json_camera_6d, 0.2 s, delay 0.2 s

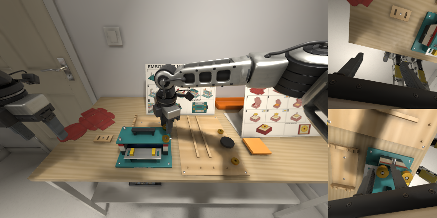R 9 72 446, 0 79 61, 45 54 -71, 37. L -336 73 309, 0 79 61, 100 0 1, 87. Base. Head 0 37. Camera 437, 0 -80 -61
{"right": {"position": [0.009, 0.072, 0.446], "rotation": [0.894, -0.273, 0.356, 0.448, 0.543, -0.710], "gripper": 0.037}, "left": {"position": [-0.336, 0.073, 0.309], "rotation": [-0.007, -0.609, 0.793, 1.000, -0.004, 0.006], "gripper": 0.087}, "base": [0.000, 0.000, 0.000], "head": [-0.001, 0.650]}

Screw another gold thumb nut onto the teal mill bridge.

{"right": {"position": [0.009, 0.056, 0.435], "rotation": [0.894, -0.272, 0.355, 0.447, 0.543, -0.711], "gripper": 0.037}, "left": {"position": [-0.336, 0.073, 0.309], "rotation": [-0.007, -0.609, 0.793, 1.000, -0.004, 0.006], "gripper": 0.087}, "base": [0.000, 0.000, 0.000], "head": [-0.004, 0.651]}
